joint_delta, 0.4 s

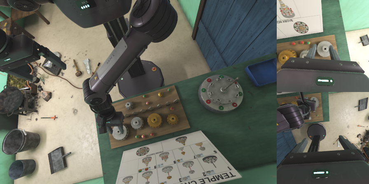R joints 159 45 -125 125 -81 46 159, 363 -202 455, 0 0 -100, 0 -100 0, 110. L joints 89 -10 -121 70 -50 -18 -22, 557 -120 125, 48 -11 -87, -23 -97 -1, 45. Torso joints 871. Base. Camera 640 101 778, -35 -10 -93, 23 95 -19

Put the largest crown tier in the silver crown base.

R500499500498500501499500 L399496527431533440404500 B500500500
